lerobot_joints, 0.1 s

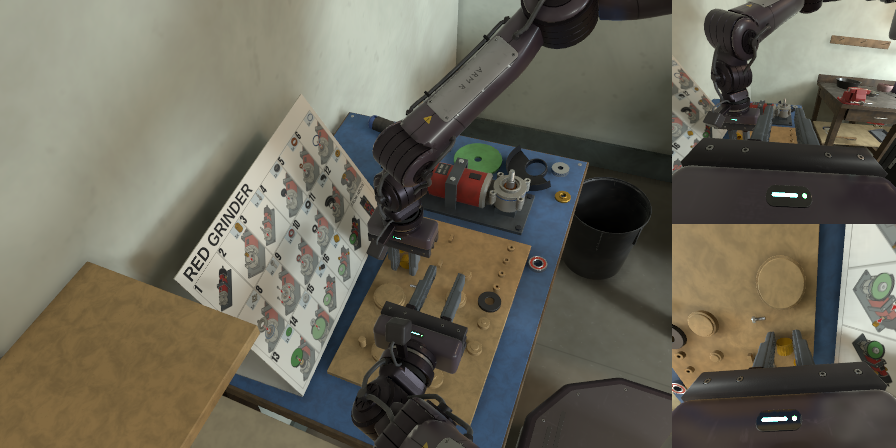R joints 78 -7 -124 49 -58 11 -117, 527 16 25, 0 0 -100, 100 0 0, 24. L joints 52 69 -96 95 5 64 -130, 411 149 212, 0 -100 0, -100 0 0, 30. Torso joints 849. Base. Camera 268 613 898, 36 -55 -75, -90 -43 -12
{"right_j1.pos": 78.3, "right_j2.pos": -7.3, "right_j3.pos": -123.7, "right_j4.pos": 48.9, "right_j5.pos": -57.5, "right_j6.pos": 10.8, "right_j7.pos": -117.1, "right_grip.pos": 22, "left_j1.pos": 51.7, "left_j2.pos": 68.6, "left_j3.pos": -96.3, "left_j4.pos": 95.1, "left_j5.pos": 5.0, "left_j6.pos": 63.6, "left_j7.pos": -129.9, "left_grip.pos": 27, "t1.pos": 849.1, "forward.pos": 0.0, "left.pos": 0.0, "turn_left.pos": 0.0}

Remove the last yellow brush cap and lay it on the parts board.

{"right_j1.pos": 78.3, "right_j2.pos": -7.2, "right_j3.pos": -123.7, "right_j4.pos": 49.0, "right_j5.pos": -57.5, "right_j6.pos": 10.8, "right_j7.pos": -117.1, "right_grip.pos": 29, "left_j1.pos": 51.7, "left_j2.pos": 68.6, "left_j3.pos": -96.3, "left_j4.pos": 95.1, "left_j5.pos": 5.0, "left_j6.pos": 63.6, "left_j7.pos": -129.9, "left_grip.pos": 27, "t1.pos": 849.0, "forward.pos": 0.0, "left.pos": 0.0, "turn_left.pos": 0.0}
